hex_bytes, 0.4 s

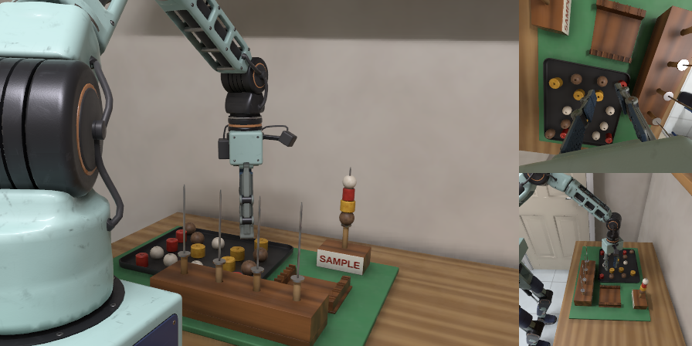R -14 310 942, 4 100 -2, 5 -2 -100, 44. Base. Camera 1256, 1 22 98, 100 -3 0

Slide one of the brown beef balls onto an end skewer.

8437B4A2682278879FAE5800800800
